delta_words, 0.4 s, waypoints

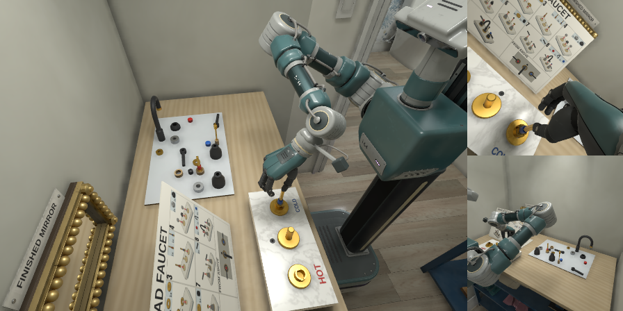R 109 558 383, 0 100 0, -96 0 -29, 23, tips 18 26 126, 24 65 126, 6 64 126, -10 40 66, -22 39 59. Base. Camera 717, -2 74 68, 100 2 0

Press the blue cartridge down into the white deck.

R left 5 up 3 tipleft 1 open 4t505498500i500500500m500500500r500500499l500500500 B500500501
